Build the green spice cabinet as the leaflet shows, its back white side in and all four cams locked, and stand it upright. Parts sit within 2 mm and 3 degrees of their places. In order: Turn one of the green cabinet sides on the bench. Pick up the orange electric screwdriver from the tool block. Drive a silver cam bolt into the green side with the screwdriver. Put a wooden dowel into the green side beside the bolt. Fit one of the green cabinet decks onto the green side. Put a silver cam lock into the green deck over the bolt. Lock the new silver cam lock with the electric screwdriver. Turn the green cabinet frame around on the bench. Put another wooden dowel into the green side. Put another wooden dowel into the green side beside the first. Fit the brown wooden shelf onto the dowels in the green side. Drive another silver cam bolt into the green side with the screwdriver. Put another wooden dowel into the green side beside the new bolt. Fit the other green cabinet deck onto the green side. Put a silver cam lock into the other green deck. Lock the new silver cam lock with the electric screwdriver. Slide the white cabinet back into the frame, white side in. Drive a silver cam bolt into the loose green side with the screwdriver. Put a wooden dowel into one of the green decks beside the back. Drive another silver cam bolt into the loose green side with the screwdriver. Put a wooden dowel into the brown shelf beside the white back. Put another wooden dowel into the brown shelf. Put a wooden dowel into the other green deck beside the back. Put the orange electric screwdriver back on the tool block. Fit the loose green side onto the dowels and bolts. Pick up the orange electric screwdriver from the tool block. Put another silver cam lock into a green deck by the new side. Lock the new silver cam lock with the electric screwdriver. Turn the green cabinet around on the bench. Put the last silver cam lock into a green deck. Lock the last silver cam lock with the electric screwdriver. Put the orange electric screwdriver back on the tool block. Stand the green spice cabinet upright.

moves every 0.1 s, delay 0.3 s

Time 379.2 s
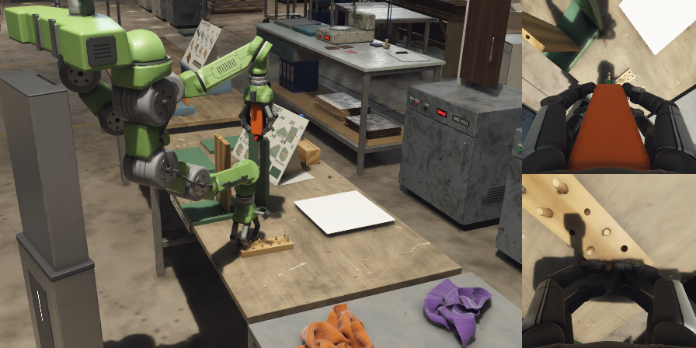C523 R484740683501600500457500410008t519489631i518512630m482512631r482488630e446656618 L495649711500600500592500460035t519525645i518474646m482475646r482526646e425608685

Rt500501498i500497497m500498498r500502498
Rt500506496i500491494m500493495r500507495
Rt500510494i500486492m500489491r500511492
Ri500486492m500488492r500512492
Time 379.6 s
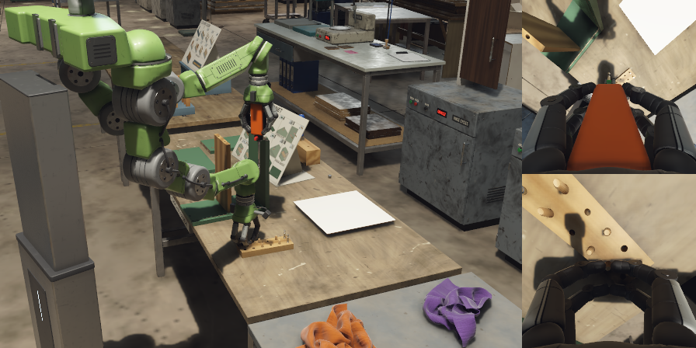C523 R484740683501600500457500410006t519488631i518510631m482507631r482493631e446656618 L495649711500600500592500460035t519525645i518474646m482475646r482526646e425608685

Rt500509495
hold
Ri500486492
hold
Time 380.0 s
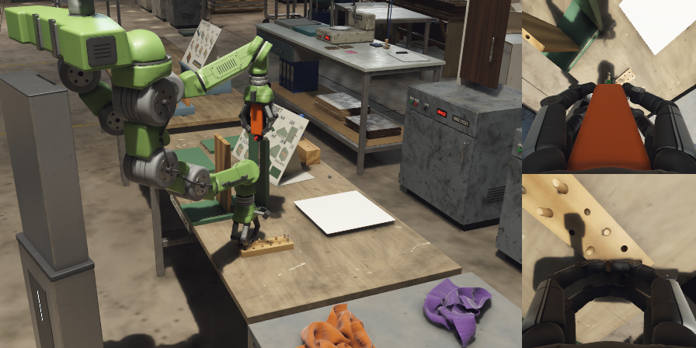C523 R484740683501600500457500410003t519490630i518509630m482506629r482494629e446656618 L495649712500600500592500460035t519525645i518474646m482475646r482526646e425608685

hold
R499495499
R499489499
R499482499
R499477499
R500476500
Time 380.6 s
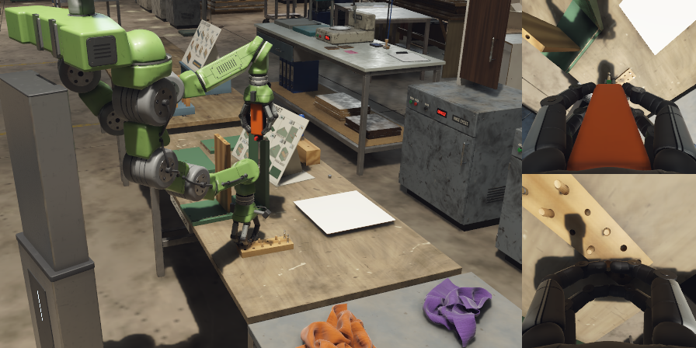C523 R484739682501600500457500410003t519490630i518509630m482506629r482494629e446656618 L495649712500600500592500460035t519525645i518474646m482475646r482526646e425608685

R499479500
R499487499
hold
hold
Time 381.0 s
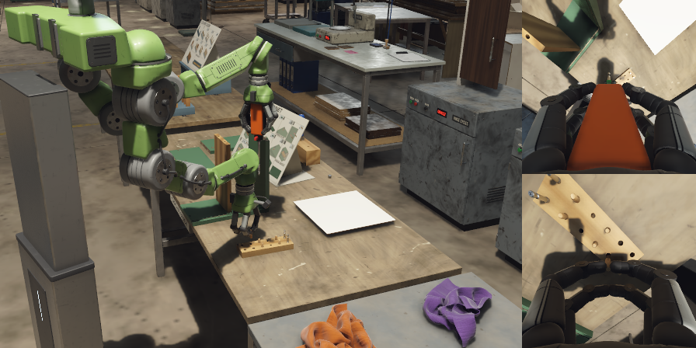C523 R484729683501600500457501410003t519490630i518509630m482506629r482494629e445654616 L494649711500600500592500460035t519525645i518474646m482475646r482526646e425608685

hold
L493501502500498500500
L485506506500495500500
L473514511500491500500
L463520516500487500500
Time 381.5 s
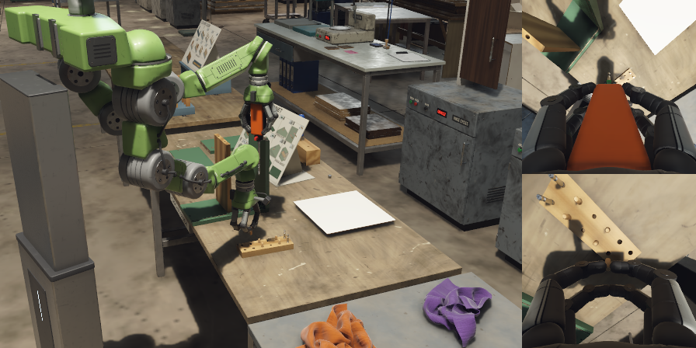C523 R484727683501600500457500410003t519490630i518509630m482506629r482494629e445653616 L495649712500600500592500460035t519525645i518474646m482475646r482526646e425608685

L458523518500485500500
R499499500 L456524519500484501500
L455524519500483501500
L455524519500483501500
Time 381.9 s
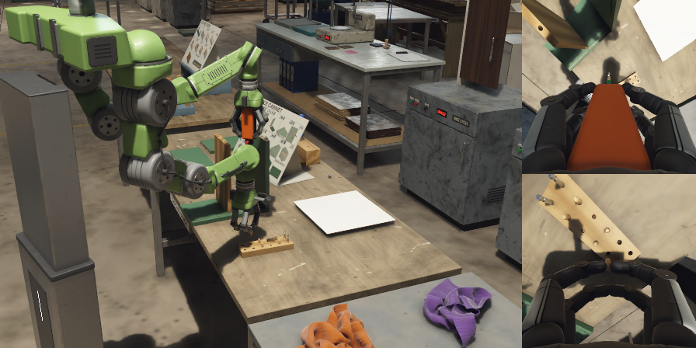C523 R484728682501600500457500410003t519490630i518509630m482506629r482494629e445653616 L484656716501600500596499472035t519525645i518474646m482475646r482526646e416615686

L455524519500483501500
L456524519500482501500
L458524520500482501500
L459523521500482501500
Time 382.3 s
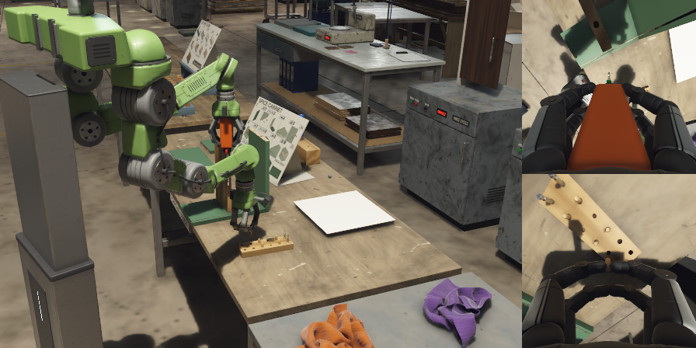C523 R484727683501600500457500410003t519490630i518509630m482506629r482494629e445653616 L465666725501600500600499497035t519525645i518474646m482475646r482526646e402626685

L462522521500481501500
L465521520500481501500
L469519520500482500500
L472517519500482500500
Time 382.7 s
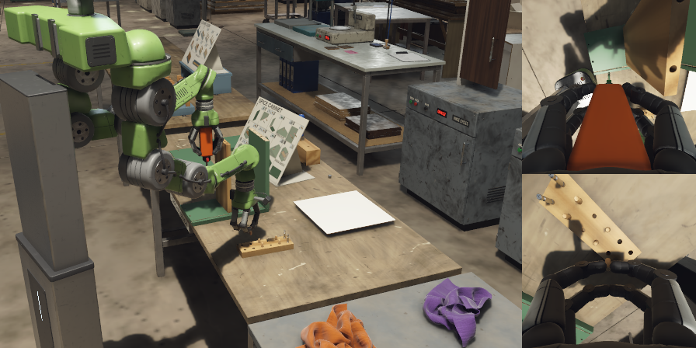C523 R484727683501600500457500410003t519490630i518509630m482506629r482494629e445653616 L447677734500600500597500524035t519525645i518474646m482475646r482526646e391635685

L474516518500482500500
L477514516501483500500
L483510511501487500500
L490505506500492500500
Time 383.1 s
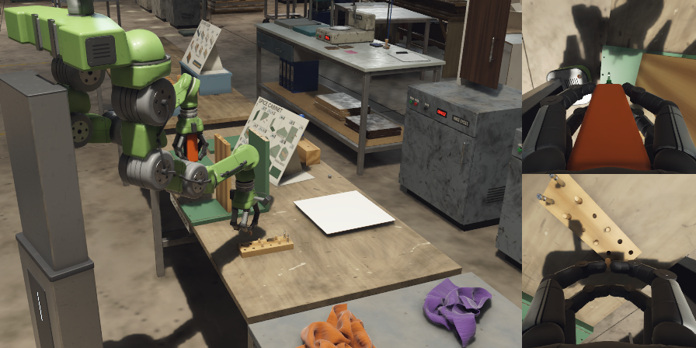C523 R484727683501600500457500410003t519490630i518509630m482506629r482494629e445653616 L433687744501600499586500551035t519525645i518474646m482475646r482526646e385641686

L495501502500496501500
hold
L500498499501500500500
hold
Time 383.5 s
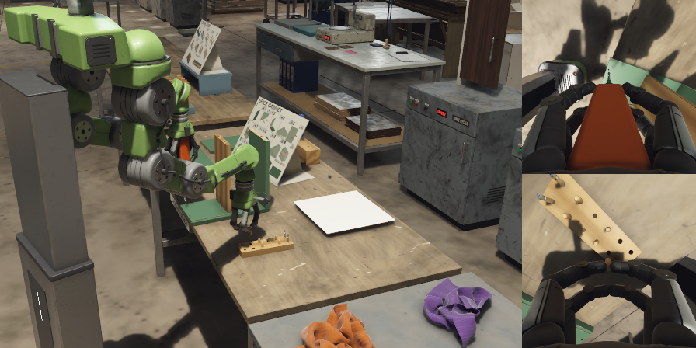C523 R484727683501600500457500410003t519490630i518509630m482506629r482494629e445653616 L425692750501600499574500567035t519525645i518474646m482475646r482526646e383645687

hold
hold
hold
L501497498
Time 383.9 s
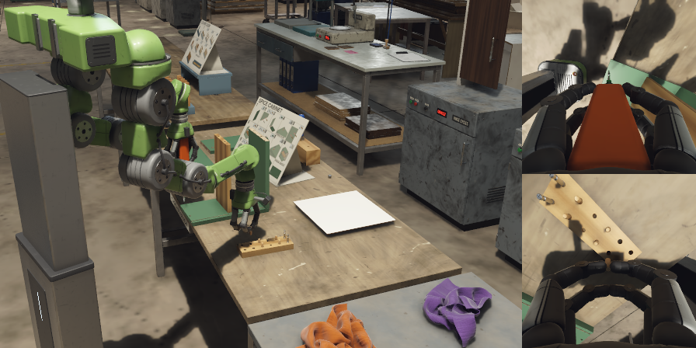C523 R484727683501600500457500410003t519490630i518509630m482506629r482494629e445653616 L425693750501600499573500568035t519525645i518474646m482475646r482526646e383645687

hold
hold
hold
hold
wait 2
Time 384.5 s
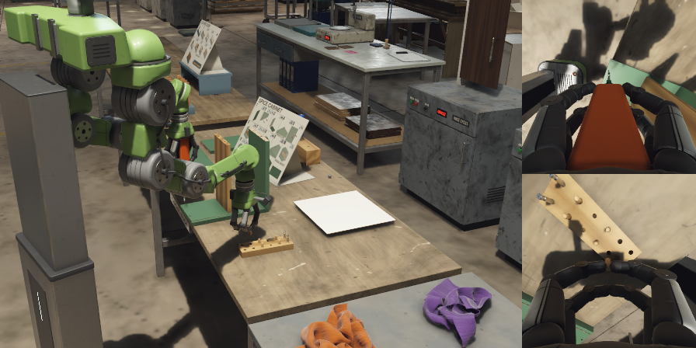C523 R484727683501600500457500410003t519490630i518509630m482506629r482494629e445653616 L425692750501600499574500568035t519525645i518474646m482475646r482526646e383645687

L499502498
L499506498
L499509498
L500511498499500499500
L499510498
L499507498
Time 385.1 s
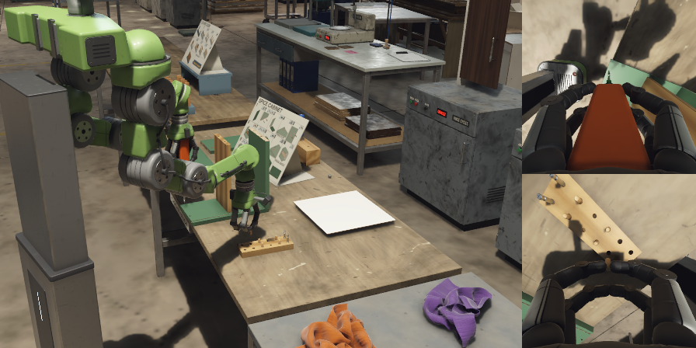C523 R484727683501600500457500410003t519490630i518509630m482506629r482494629e445653616 L425694750501600499574500568035t519525645i518474646m482475646r482526646e383646687

L499503498
hold
hold
hold
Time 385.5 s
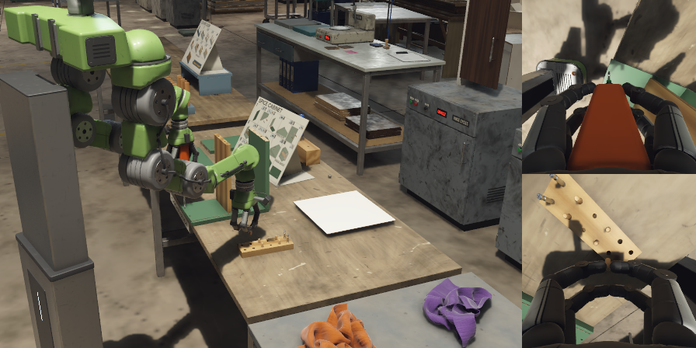C523 R484727683501600500457500410003t519490630i518509630m482506629r482494629e445653616 L425699750501600498574500568035t519525645i518474646m482475646r482526646e382648687

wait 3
L500498499
hold
L500499499
L500500499
L500501499
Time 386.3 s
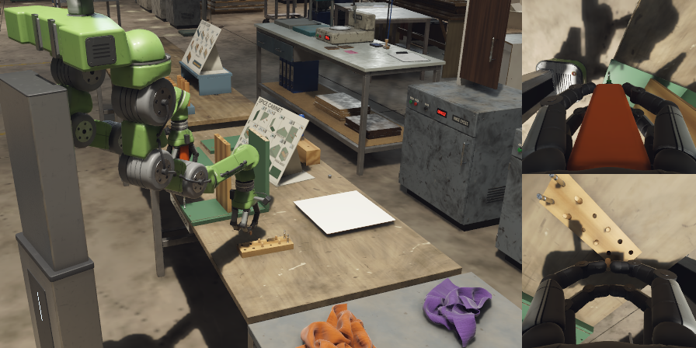C523 R484727683501600500457500410003t519490630i518509630m482506629r482494629e445653616 L425699750502600498574500568035t519525645i518474646m482475646r482526646e382649687

hold
hold
hold
hold
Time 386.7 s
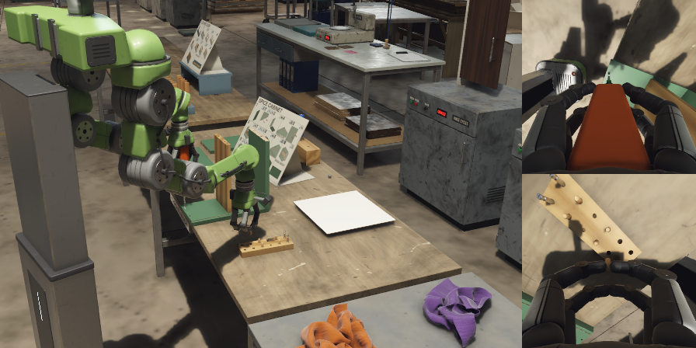C523 R484727683501600500457500410003t519490630i518509630m482506629r482494629e445653616 L425700750501600498574500568035t519525645i518474646m482475646r482526646e382649687

L499500498
L499503498
L500505498
L500506498
hold
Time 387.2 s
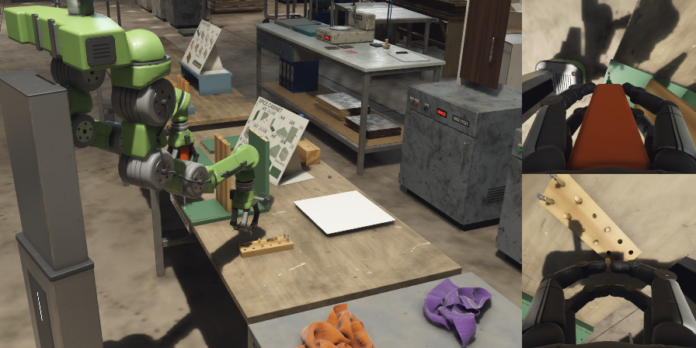C523 R484727683501600500457500410003t519490630i518509630m482506629r482494629e445653616 L425700750502600498574500568035t519525645i518474646m482475646r482526646e382649687

L499505498
L499504499
hold
hold
